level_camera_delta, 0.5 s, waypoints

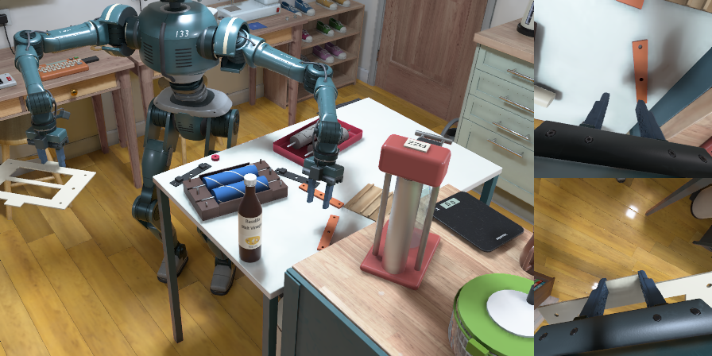R -647 991 1480, 0 100 -1, 97 -1 -23, 49. L 165 1002 1319, -10 96 -25, 77 -8 -64, 44. Base. Camera 1099, 1 57 82, 100 -2 0

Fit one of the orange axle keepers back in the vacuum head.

R500500500500500500490 L543533484501459510500 B500500500
